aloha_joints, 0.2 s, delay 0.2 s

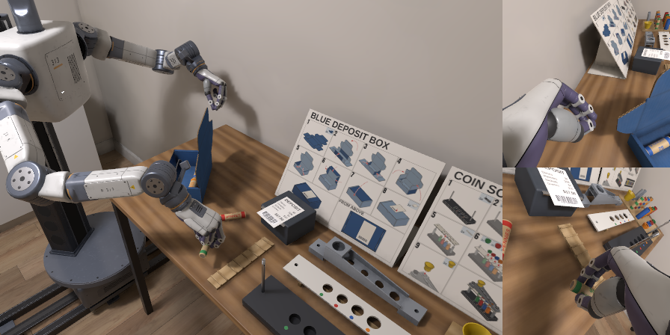R joints 50 43 -36 66 45 -63 15, 701 -424 840, -1 0 -100, 99 -12 -1, 13, tips 14 32 124, 23 59 125, 6 61 125, -10 41 57, -21 41 51. L joints 55 39 -48 108 48 -68 64, 608 90 975, 8 -50 -86, -100 -2 -8, 0, tips 16 -43 124, 23 -53 125, 6 -50 125, -10 -41 61, -21 -40 55. Torso joints 653. Base. Camera 914 -1066 1553, -12 80 -58, 99 15 0
[0.952, 0.678, -0.834, 1.886, 0.841, -1.180, 1.121, 0.00, 0.016, -0.043, 0.124, 0.023, -0.053, 0.125, 0.006, -0.050, 0.125, -0.010, -0.041, 0.061, -0.021, -0.040, 0.055, 0.875, 0.745, -0.620, 1.149, 0.784, -1.101, 0.266, 0.14, 0.014, 0.032, 0.124, 0.023, 0.059, 0.125, 0.006, 0.061, 0.125, -0.010, 0.041, 0.057, -0.021, 0.041, 0.051, 0.653, 0.000, 0.000, 0.000]

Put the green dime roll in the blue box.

[0.952, 0.678, -0.834, 1.883, 0.842, -1.179, 1.119, 0.00, 0.016, -0.047, 0.122, 0.024, -0.051, 0.124, 0.006, -0.049, 0.125, -0.010, -0.041, 0.060, -0.020, -0.040, 0.056, 0.735, 0.917, -0.578, 1.634, 0.871, -1.344, 0.420, 0.00, 0.017, 0.051, 0.118, 0.022, 0.048, 0.121, 0.005, 0.052, 0.121, -0.011, 0.042, 0.057, -0.021, 0.042, 0.050, 0.653, 0.000, 0.000, 0.000]
